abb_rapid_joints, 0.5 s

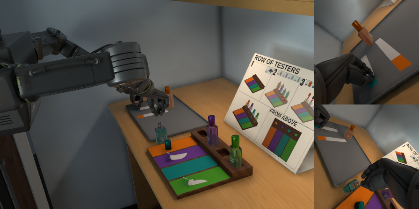R joints 93 3 -113 92 53 -51 76, 493 134 130, 0 0 -100, 84 54 0, 4, tips 13 31 104, 20 48 105, 5 47 105, -8 34 55, -18 33 50. L joints 79 82 -119 95 40 -22 63, 453 489 18, 0 1 -100, -98 -18 0, 0, tips 12 -30 105, 20 -39 105, 3 -39 105, -8 -34 54, -18 -33 49. Torso joints 751. Base. Camera 344 -901 604, 13 91 -39, 97 -19 -12
T_ROB_R: MoveAbsJ [93.4,2.9,-112.7,92.1,53.4,-51.5,76.0], vmax, fine, tool0;
T_ROB_R: g_MoveTo 3.7;
T_ROB_R: Set_thumb [12.8,31.1,104.3];
T_ROB_R: Set_index [19.8,47.6,105.3];
T_ROB_R: Set_middle [5.4,47.2,105.2];
T_ROB_R: Set_ring [-8.1,33.6,55.3];
T_ROB_R: Set_little [-17.7,32.6,50.3];
T_ROB_L: MoveAbsJ [78.6,82.4,-118.7,95.0,39.6,-22.2,62.7], vmax, fine, tool0;
T_ROB_L: g_MoveTo 0.0;
T_ROB_L: Set_thumb [12.1,-30.5,105.3];
T_ROB_L: Set_index [20.4,-39.5,104.6];
T_ROB_L: Set_middle [2.7,-39.0,105.3];
T_ROB_L: Set_ring [-8.1,-34.1,54.0];
T_ROB_L: Set_little [-18.0,-32.8,48.7];
Set_torso [751.1];
Set_base [0.0,0.0,0.0];

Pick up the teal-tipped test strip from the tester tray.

T_ROB_R: MoveAbsJ [93.5,3.0,-112.7,92.3,53.3,-51.5,76.0], vmax, fine, tool0;
T_ROB_R: g_MoveTo 4.1;
T_ROB_R: Set_thumb [12.8,30.5,104.7];
T_ROB_R: Set_index [19.9,47.1,105.5];
T_ROB_R: Set_middle [5.4,47.4,105.3];
T_ROB_R: Set_ring [-8.2,33.7,55.1];
T_ROB_R: Set_little [-17.6,32.6,50.5];
T_ROB_L: MoveAbsJ [84.8,88.6,-115.1,101.4,51.6,-29.8,48.3], vmax, fine, tool0;
T_ROB_L: Set_thumb [14.4,-49.1,97.9];
T_ROB_L: Set_index [17.4,-32.5,101.0];
T_ROB_L: Set_middle [4.6,-31.3,101.0];
T_ROB_L: Set_ring [-8.0,-34.0,50.1];
T_ROB_L: Set_little [-17.3,-32.9,45.2];
Set_base [0.1,0.1,0.0];
